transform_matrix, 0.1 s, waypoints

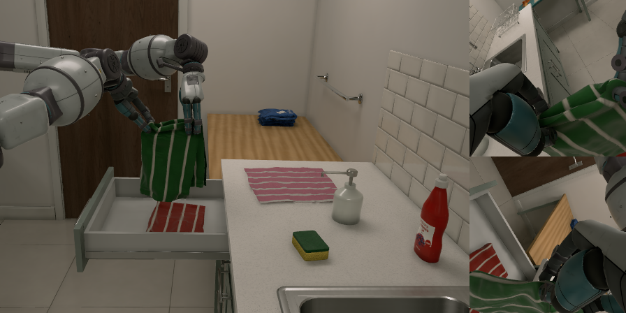R 676 -93 1135, 57 -5 -82, 8 100 0, 0, tips 22 49 151, 29 69 154, 6 69 153. L 809 -103 1131, 4 0 -100, 1 100 0, 1, tips 22 -49 151, 30 -70 154, 6 -70 153. Base. Camera 635 -1399 1503, 22 92 -33, 97 -22 5
right matrix: -0.816 0.083 0.572 0.676 0.070 0.997 -0.045 -0.093 -0.574 0.003 -0.819 1.135; gripper: 0.000; thumb: 0.022 0.049 0.151; index: 0.029 0.069 0.154; middle: 0.006 0.069 0.153
left matrix: -0.999 0.005 0.043 0.809 0.005 1.000 -0.002 -0.103 -0.043 -0.002 -0.999 1.131; gripper: 0.001; thumb: 0.022 -0.049 0.151; index: 0.030 -0.070 0.154; middle: 0.006 -0.070 0.153
base: 0.000 0.000 0.000

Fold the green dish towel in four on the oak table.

right matrix: -0.824 0.072 0.562 0.673 0.058 0.997 -0.043 -0.092 -0.563 -0.003 -0.826 1.159; thumb: 0.023 0.056 0.149; index: 0.029 0.063 0.152
left matrix: -0.999 0.002 0.032 0.805 0.002 1.000 -0.006 -0.103 -0.032 -0.006 -0.999 1.155; gripper: 0.000; thumb: 0.022 -0.054 0.149; index: 0.030 -0.065 0.152; middle: 0.006 -0.068 0.153
